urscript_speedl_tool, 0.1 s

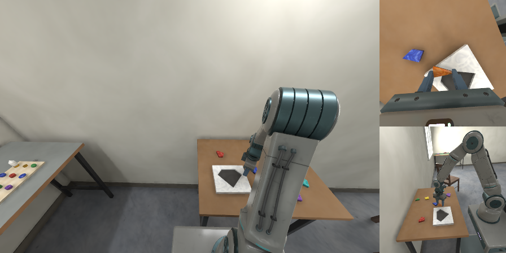R 317 626 410, 1 100 1, -53 1 -85, 45. Base. Camera 1519, 0 61 79, 100 0 0

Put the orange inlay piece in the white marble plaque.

speedl(in_tool([-0.102, 0.156, 0.030, -0.01, -0.07, -0.57]), a=5)
rq_move(161)
set_base([0.000, 0.000, 0.00])
